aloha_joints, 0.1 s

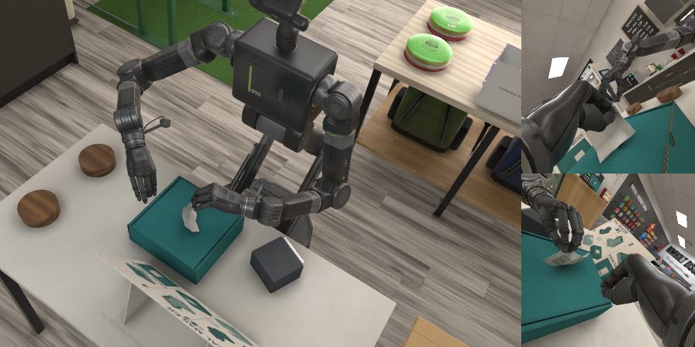R joints 48 45 -43 106 77 -49 -15, 515 -106 169, 23 34 -91, 52 75 40, 0, tips 14 39 124, 21 48 125, 4 50 124, -12 85 121, -27 86 109. L joints 13 15 -14 111 88 -47 -58, 448 7 155, 36 -75 -56, -25 50 -83, 0, tips 15 -40 123, 20 -50 125, 4 -50 125, -12 -47 120, -28 -49 109. Torso joints 277. Base. Camera 1132 542 1378, -56 -28 -78, -55 83 10
[0.221, 0.267, -0.252, 1.930, 1.539, -0.821, -1.008, 0.00, 0.015, -0.040, 0.123, 0.020, -0.050, 0.125, 0.004, -0.050, 0.125, -0.012, -0.047, 0.120, -0.028, -0.049, 0.109, 0.846, 0.784, -0.742, 1.852, 1.344, -0.858, -0.257, 0.00, 0.014, 0.039, 0.124, 0.021, 0.048, 0.125, 0.004, 0.050, 0.124, -0.012, 0.085, 0.121, -0.027, 0.086, 0.109, 0.277, 0.000, 0.000, 0.000]

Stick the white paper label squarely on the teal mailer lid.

[0.190, 0.249, -0.253, 1.878, 1.581, -0.819, -1.111, 0.00, 0.017, -0.057, 0.116, 0.020, -0.037, 0.119, 0.005, -0.044, 0.121, -0.012, -0.047, 0.120, -0.027, -0.049, 0.109, 0.845, 0.783, -0.742, 1.851, 1.345, -0.858, -0.258, 0.00, 0.014, 0.043, 0.123, 0.021, 0.049, 0.124, 0.004, 0.050, 0.124, -0.012, 0.084, 0.121, -0.027, 0.086, 0.109, 0.277, 0.000, 0.000, 0.000]
